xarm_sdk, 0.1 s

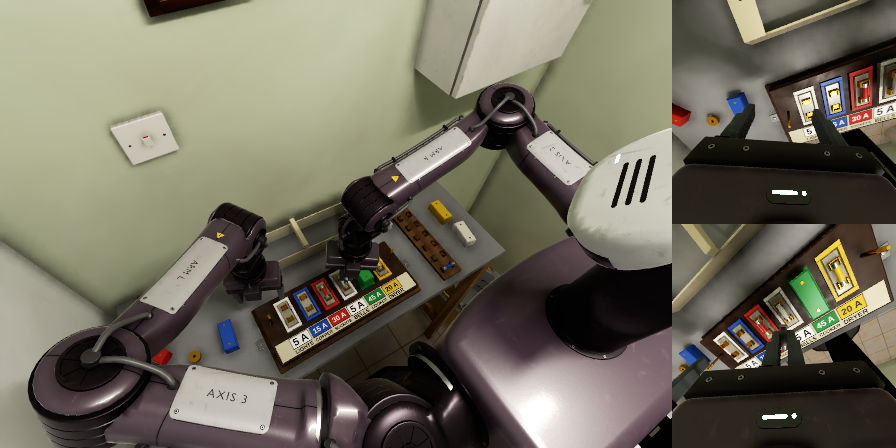R 388 74 977, 4 7 -100, -51 -86 -8, 9. L 445 271 971, 0 -1 -100, -41 -91 1, 82. Base. Camera 83 298 1734, 48 -30 -82, -51 -86 2
right.set_servo_cartesian([387.9, 73.8, 976.9, -175.3, -0.2, -30.8])
right.set_gripper_position(68)
left.set_servo_cartesian([444.5, 270.8, 971.3, 179.4, -0.1, -24.3])
left.set_gripper_position(637)
base.move(0.0, 0.0, 0.0)

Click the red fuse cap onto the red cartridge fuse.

right.set_servo_cartesian([393.3, 118.3, 979.1, -172.9, -0.3, -22.3])
right.set_gripper_position(0)
left.set_servo_cartesian([453.7, 323.9, 966.2, 179.9, 0.0, -29.8])
base.move(0.0, -0.1, 0.0)
